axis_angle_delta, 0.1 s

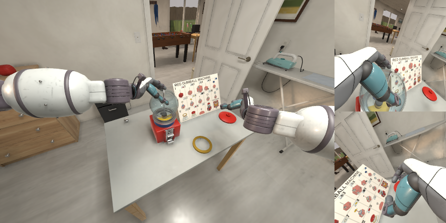R 719 -334 1002, 74 35 -57, 43 -91 0, 28, tips 24 25 133, 24 92 135, 9 55 93. L 730 19 1056, 20 -74 -64, -98 -17 -11, 99, tips 21 1 154, 30 -112 156, 6 -124 154. Base. Head 0 41. Camera 227 0 1379, 75 0 -66, 0 -100 0

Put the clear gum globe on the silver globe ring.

right position: -0.1 0.0 0.1; gripper: 2.8; thumb: 0.0 0.0 0.0; index: 0.0 0.0 0.0; middle: 0.0 0.0 0.0
left position: -0.5 -0.1 -0.7; rotation: 0.12 -0.99 0.00 3.1; gripper: 8.3; thumb: 0.0 -1.1 0.1; index: 0.0 0.2 0.0; middle: 0.1 1.1 0.1
base: 0.0 0.0 0.0
head: 0.1 0.0
